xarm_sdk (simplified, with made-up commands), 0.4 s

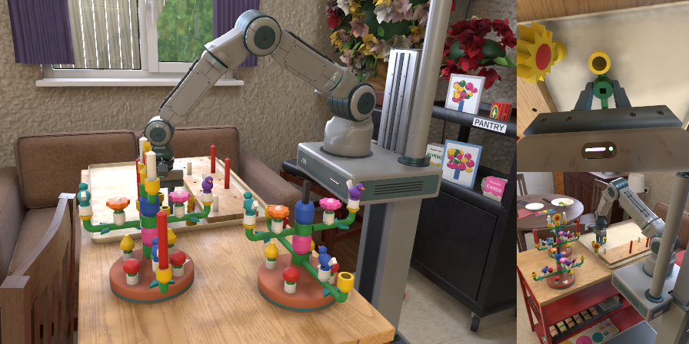R 635 18 25, 0 1 -100, 100 4 0, 34. Base. Camera 741 1062 493, -33 -89 -32, -94 33 4
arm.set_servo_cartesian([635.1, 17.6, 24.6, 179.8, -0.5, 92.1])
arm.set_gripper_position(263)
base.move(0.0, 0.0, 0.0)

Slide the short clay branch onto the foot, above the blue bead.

arm.set_servo_cartesian([632.0, 20.9, 52.9, 179.7, -0.5, 92.1])
arm.set_gripper_position(6)
base.move(0.0, 0.1, 0.0)
